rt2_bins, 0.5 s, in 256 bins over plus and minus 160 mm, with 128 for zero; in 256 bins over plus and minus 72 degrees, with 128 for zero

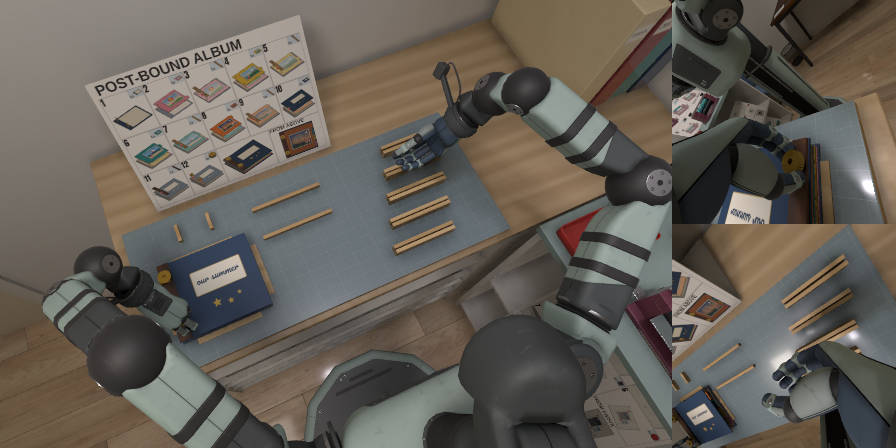R 508 -174 187, -2 96 -28, 16 -27 -95, 17, tips 13 24 104, 17 54 105, 3 54 105, -11 55 102. L 408 331 61, -1 0 -100, 78 62 0, 21, tips 11 -23 104, 20 -57 106, 5 -56 106, -9 -36 47. Base. Camera 154 119 952, 33 -15 -93, -40 -92 1

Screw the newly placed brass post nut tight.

0 128 129 128 128 128 128 200 128 128 128 128 128 128 128 128 128 128 128 128 127 129 127 128 128 233 158 128 132 128 128 124 127 128 122 127 128 130 132 128 128 128
